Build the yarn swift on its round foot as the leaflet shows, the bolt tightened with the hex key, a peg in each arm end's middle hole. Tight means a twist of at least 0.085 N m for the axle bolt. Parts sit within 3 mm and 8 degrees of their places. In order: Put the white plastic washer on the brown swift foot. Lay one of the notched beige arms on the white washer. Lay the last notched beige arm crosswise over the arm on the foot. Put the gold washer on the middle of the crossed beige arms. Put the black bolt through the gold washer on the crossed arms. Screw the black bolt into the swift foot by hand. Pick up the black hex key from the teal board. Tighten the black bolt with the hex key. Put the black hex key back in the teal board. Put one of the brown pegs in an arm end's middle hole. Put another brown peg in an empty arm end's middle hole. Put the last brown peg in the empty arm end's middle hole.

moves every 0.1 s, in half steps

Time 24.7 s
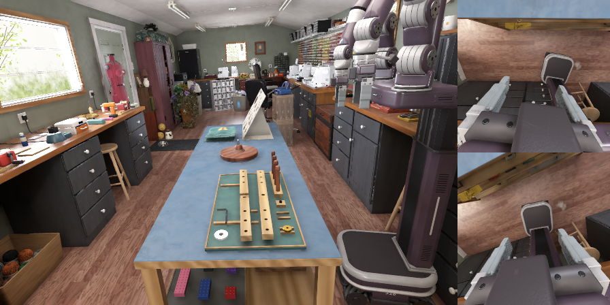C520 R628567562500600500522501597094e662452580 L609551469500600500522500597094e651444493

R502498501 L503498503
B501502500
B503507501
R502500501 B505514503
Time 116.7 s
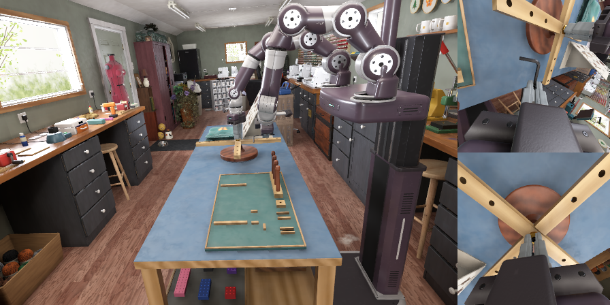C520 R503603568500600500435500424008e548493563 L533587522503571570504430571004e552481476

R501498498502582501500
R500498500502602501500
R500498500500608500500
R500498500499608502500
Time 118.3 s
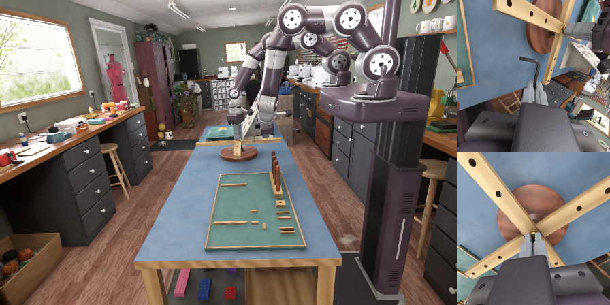C520 R503603568500600500555500584008e548493563 L533587522503571570504430571004e552481476

R501500498502610501500
R501500498502608501500
R501500498502608501500
R501500498499608502500
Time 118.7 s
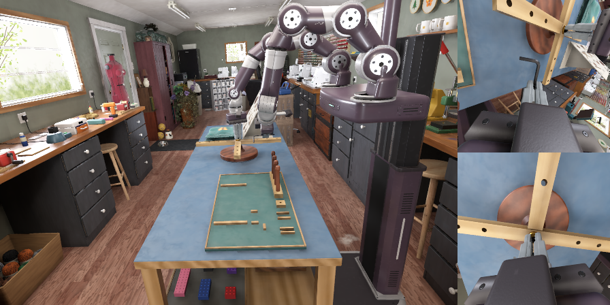C520 R503603568500600501598500520008e548493563 L533587522503571570504430571004e552481476

R501500498500608503500
R501500498502608501500
R501500498502608501500
R501500498500608500500
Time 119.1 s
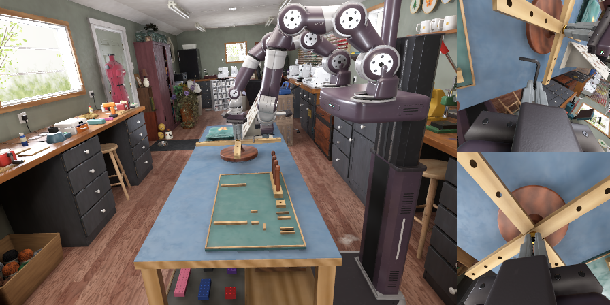C520 R503603568500600500584500445008e548493563 L533587522503571570504430571004e552481476

R501500498500608500500
R501500498502610501500
R501500498502602501500
R501500498502564501500
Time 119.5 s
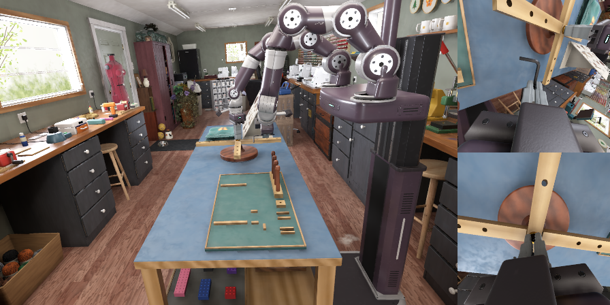C520 R503603568500600500522500402008e548493563 L533587522503571570504430571004e552481476

hold
R501500498500504500500
hold
hold
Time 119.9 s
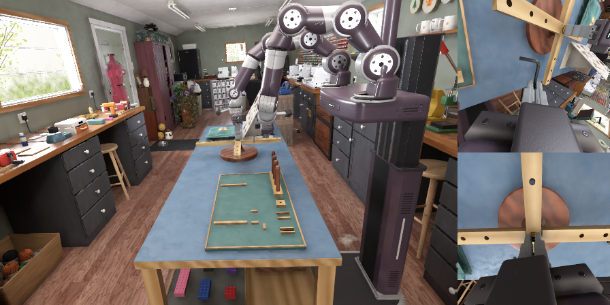C520 R503603568500600500511500401008e548493563 L533587522503571570504430571004e552481476

R501500498500498503522
hold
hold
R502498501500500500500
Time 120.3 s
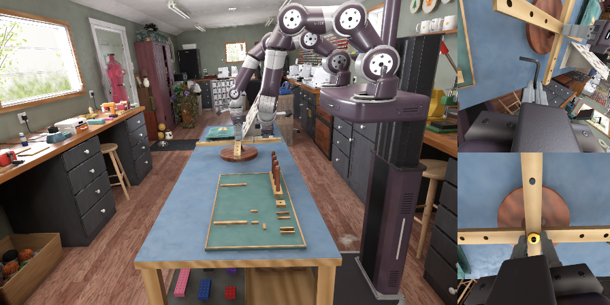C520 R503603568499600500512500401030e549493563 L533587522503571570504430571004e552481476

R503494500
R503474497498496499500
R505454491496486502500
R507446482489456507500
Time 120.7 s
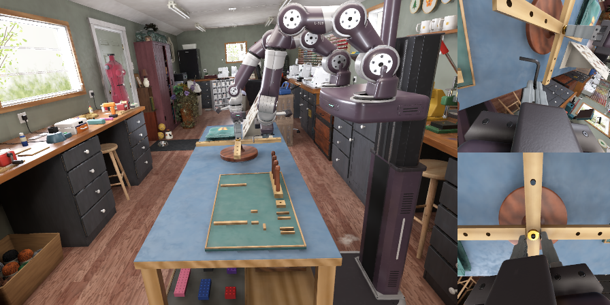C520 R503598567499600499515499401030e550489563 L533587522503571570504430571004e552481476

R512450473484424510500
R513452466480408515500
R514452465479404519500
R515454463481404523500
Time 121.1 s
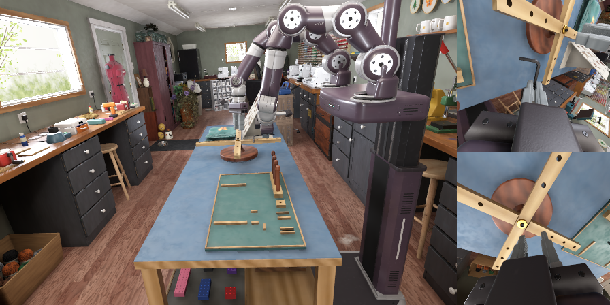C520 R505588561493599485569493428030e555481564 L533587522503571570504429571004e552481476

R515458460481404526500
R517464457481404529500
R517468454483404533500
R521476450483408536500
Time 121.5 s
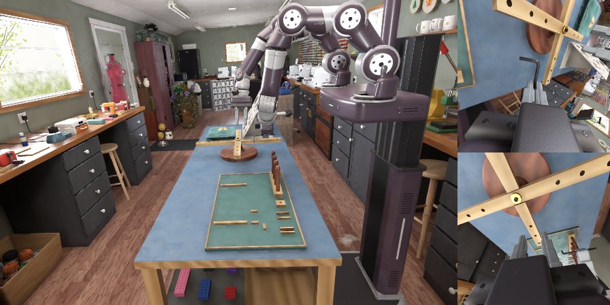C520 R508581553490594468599507488030e561476564 L533587522503571570504429571004e552481476

R524484447482410537500
R525492445481410541500
R526498444481412544500
R528502442481414547500
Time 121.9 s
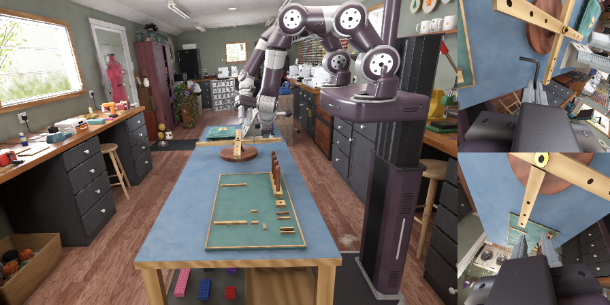C520 R513579542490586450581536546030e564477564 L533587522503571570504430571004e552481476

R528504442480416549500
R526508444480420551500
R525508448480426551500
R522506458483440543500
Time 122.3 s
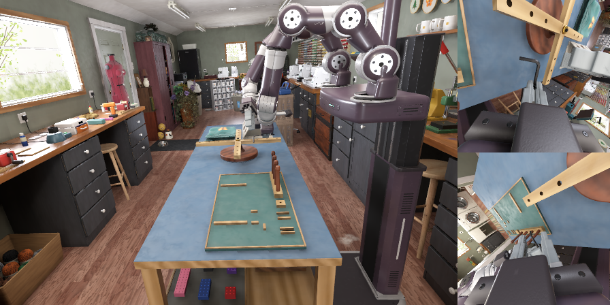C520 R518581531493576435527564572030e564483563 L533587522503571570504430571004e552481476

R517504470487458531500
R511502483493478518500
hold
hold
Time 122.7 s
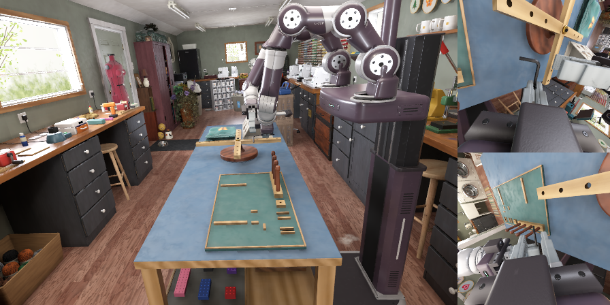C520 R520581527496571430503570571030e564486562 L533587522503571570504430571004e552481476

hold
R500512487497500497500
R498524477494502498500
R499528473
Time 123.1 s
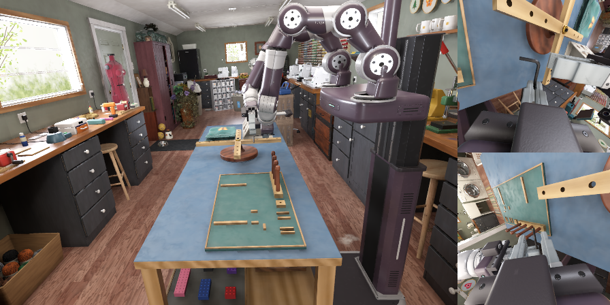C520 R519584524497570428504572569030e562489562 L533587522503571570504430571004e552481476

R501524474497502500500
R502522476
R501518480
R503510487500500500500
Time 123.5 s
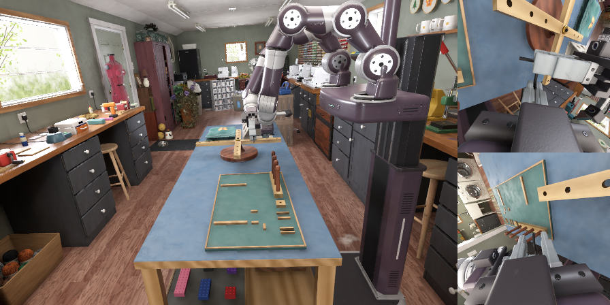C520 R519589519496569427505573568030e561493559 L533587522503571570504430571004e552481476

hold
hold
hold
R502498501500500500470
hold
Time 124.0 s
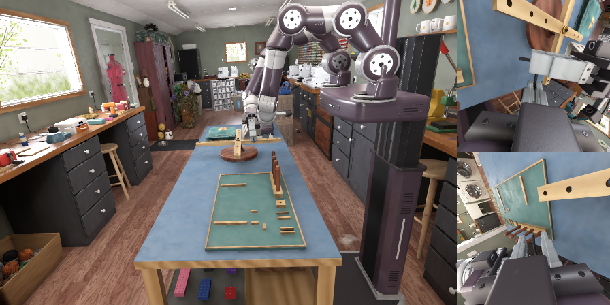C520 R519589519497569427505573568022e560493559 L533587522503571570504430571004e552481476

R501498498
hold
hold
hold
L503498500500500500523
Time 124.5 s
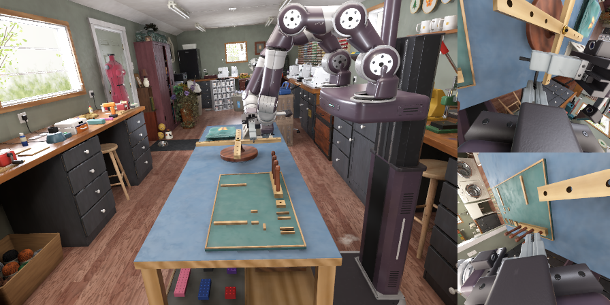C520 R519589519497569427505573568004e560493559 L533587521503571570503430571004e552481476

hold
hold
hold
R503506513
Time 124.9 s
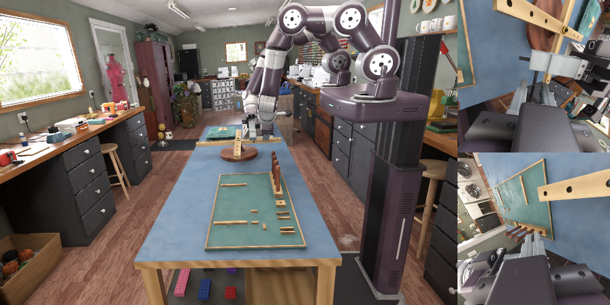C520 R519590519497569427505573568004e560493559 L533587521503571570503430571027e552481476

R504520532
R503516555502494507500
R498492571509482521500
R493474570519464537500
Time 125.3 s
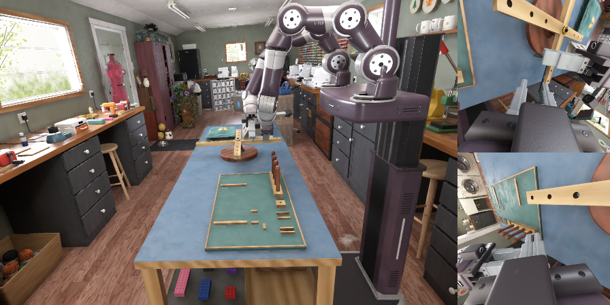C520 R518591531496571430492570571004e560495565 L533587522503571570503430571027e552481476

R489466553528446554500 L503498500
R486468538532432561500
R482468534535424561500
R480472536536420556500
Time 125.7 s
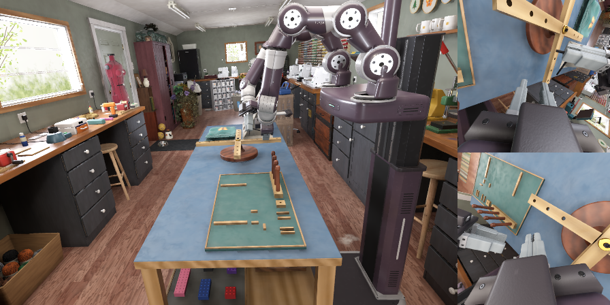C520 R515585540494583444434538565004e565487565 L533587522503571570503430571027e552481476

R478476539537416552500
R478486542537414546500
R477492546536412541500
R476500548536410535500
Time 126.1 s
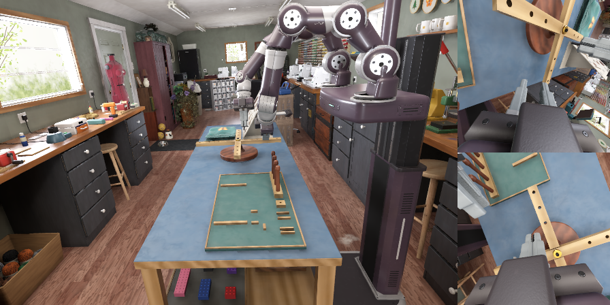C520 R510582549494593463401500516004e567484563 L533587522503571570503430571027e552481476

R476508545535408530500
R477516543535406524500
R480520543533406520500
R481522541531404513500
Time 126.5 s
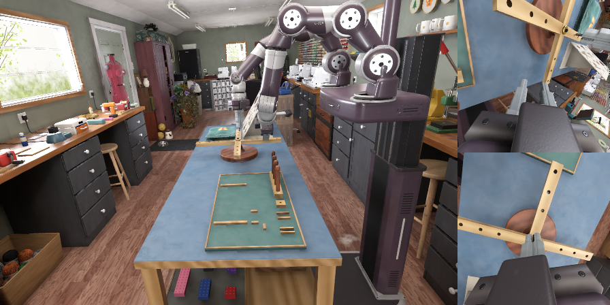C520 R505586559497598483414488450004e563488562 L533587522503571570503430571027e552481476

R482526540530404507500
R483524533526416503500
R488518524518436500500
R494510513513460500500
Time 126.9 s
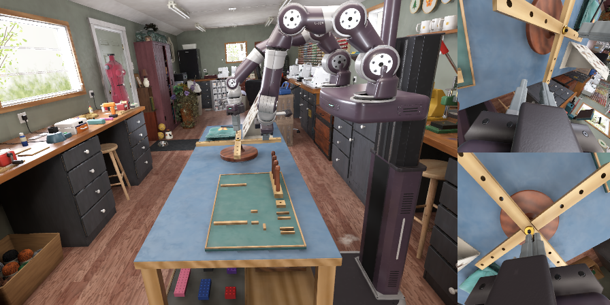C520 R502591565501600498453499412004e558493561 L533587522503571570503430571027e552481476

R499504504507482501500
hold
R503498500
hold
hold
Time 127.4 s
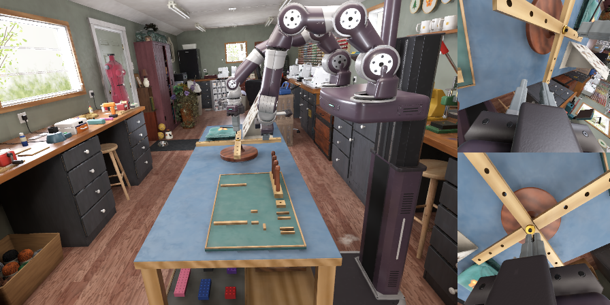C520 R502591566501600500457500410004e558494561 L533587522503571570503430571027e552481476

hold
L501500498
hold
hold
hold
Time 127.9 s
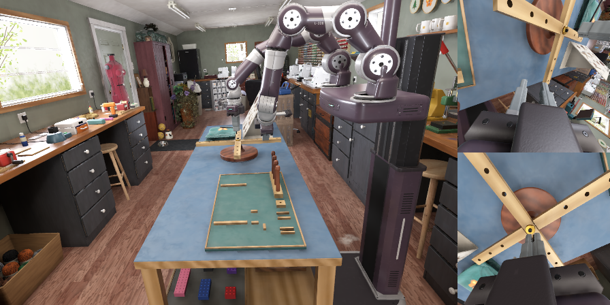C520 R502591566501600500457500410004e558494561 L533588521503571570503430571027e552481476

R503500500500514500500
R505504504500528500500
R506508505499538502500
R506510505500544503500
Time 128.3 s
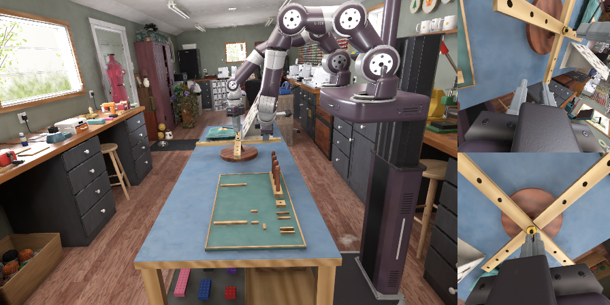C520 R502593566500600499439499421004e558494561 L533588522503571570503430571027e552481476

R505508504502546501500
R505510504500542500500
R505512504500528500500
R505514504502516501500
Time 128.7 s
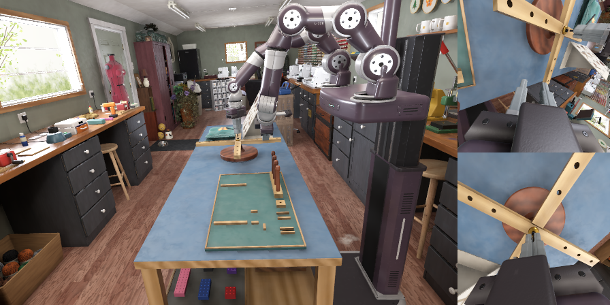C520 R503596567500600499421500439004e557496562 L533588522503571570503430571027e552481476

hold
hold
R501498498499500502500
hold
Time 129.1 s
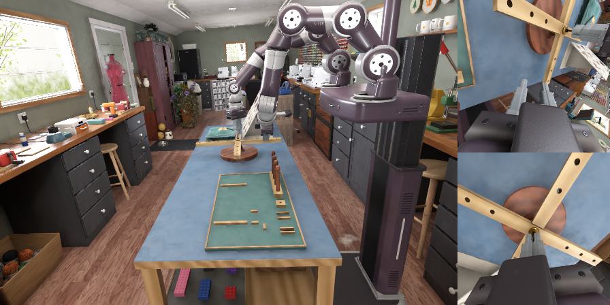C520 R503597568499600499420499441004e557496562 L533588522503571570503430571027e552481476

hold
R503502500
R503504500
R503506500
